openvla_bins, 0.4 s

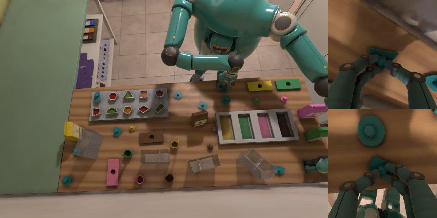R 343 -129 1058, 6 36 93, -100 0 6, 4, tips 0 -12 145, 12 13 147, -12 5 145. L 707 275 883, 7 34 94, -87 48 -11, 4, tips 0 12 145, 12 -14 147, -12 -4 145. Base. Camera 1841, -6 -35 -93

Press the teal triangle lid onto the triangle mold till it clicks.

125 120 108 128 126 124 0 128 128 128 128 128 128 128 128 128 124 119 109 128 128 128 0 128 128 128 128 128 128 128 128 128 128 128 128
